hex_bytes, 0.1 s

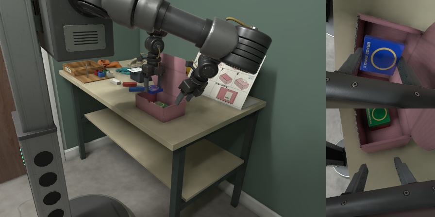R 98 399 948, -35 85 40, 75 0 66, 56. L -35 411 1118, -1 100 0, 75 1 66, 70. Base. Camera 521, 1 42 91, 100 -3 0

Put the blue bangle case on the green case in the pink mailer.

8008008008008008007EC7C380280B80080080066C800800800
